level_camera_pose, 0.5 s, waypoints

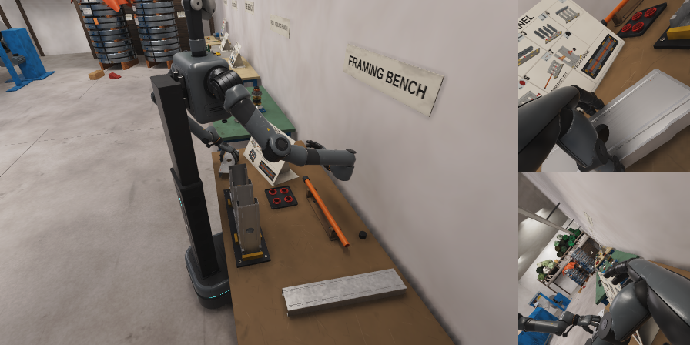R 207 655 1116, -93 2 36, 36 -1 93, 96, tips 17 -18 119, 30 111 121, 6 112 122, -19 112 118. L -224 932 1473, 0 100 0, -99 0 10, 83, tips 16 3 124, 28 -96 125, 6 -96 125, -17 -97 121. Base. Camera 984, -2 57 82, 100 3 0
R552664529407502536536499593096t500500500i500500500m500500500r500500500 L444733618500600500401500510083t500500500i500500500m500500500r500500500 B500500500

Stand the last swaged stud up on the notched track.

Rr500499500 L444720618500600500401500510068t503453496i498528500m500515499r500507501
